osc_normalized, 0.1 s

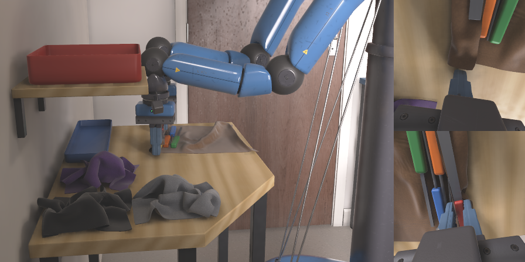R 556 -72 28, -1 0 -100, 100 -6 -1, 17. L 581 137 19, 0 0 -100, -98 18 0, 0. Base. Camera 638 1354 402, -13 -96 -27, -99 13 0

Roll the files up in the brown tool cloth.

[0.000, 0.000, 0.000, -0.001, -0.005, 0.000, 0.73, 0.000, 0.000, 0.000, 0.000, 0.000, 0.000, 0.97, 0.000, 0.000, 0.000]
